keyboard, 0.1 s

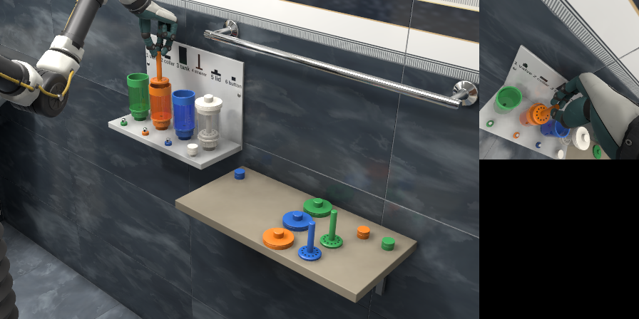R -193 490 1519, 4 100 0, 67 -2 74, 4, tips 16 36 124, 24 54 126, 6 56 125, -10 43 57, -22 42 52. Base. Camera 760, 1 46 89, 100 -2 0

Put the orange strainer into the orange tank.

> d1 f1 i1 x4
